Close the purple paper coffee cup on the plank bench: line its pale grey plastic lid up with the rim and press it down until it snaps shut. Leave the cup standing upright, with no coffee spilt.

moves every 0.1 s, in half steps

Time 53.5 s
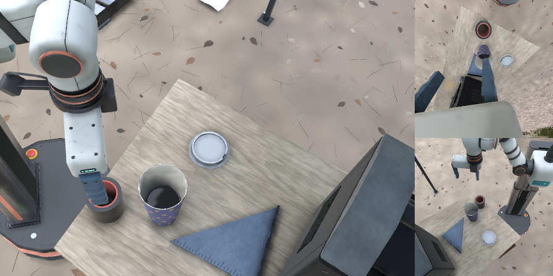C561 R470652331500600500479500598096e409623346

R500500503
R501506504497492497500
R504514507494482492500
R508524509487468487500
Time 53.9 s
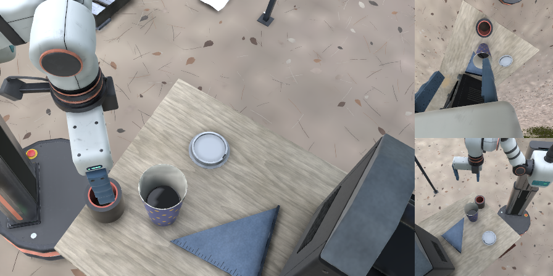C561 R471654332504600497470504595096e407624345

R514534514483456483500
R522538518479450481500
R526538520476448481500
R532536523476448483500
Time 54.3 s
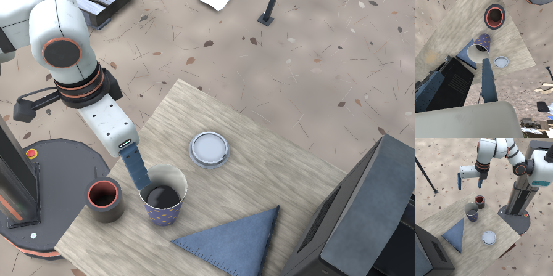C561 R476663335521597485438525575096e399627340

R536534525475446485500
R540530527473446486500
R541528528471448487500
R542528530470448488500
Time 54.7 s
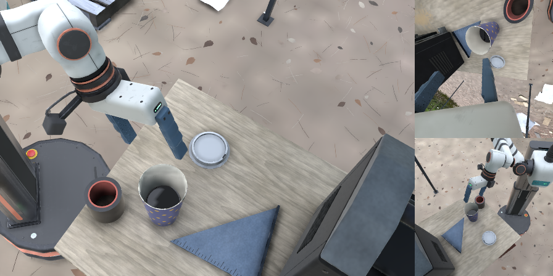C561 R484669340538590477418544537096e398631336

R545528533471446490500
R548528533470446491500
R548528533470448491500
R549530535469448494500
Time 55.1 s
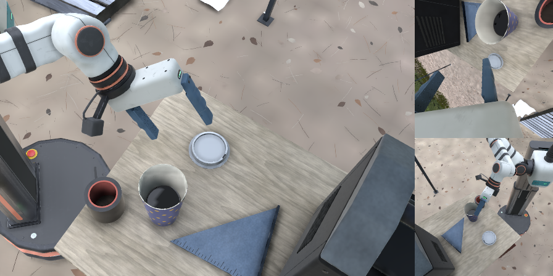C561 R494676347553581475415552491096e403634332

R549534535469448497500
R548540533467450498500
R549544532466450499500
R550550526464450501500
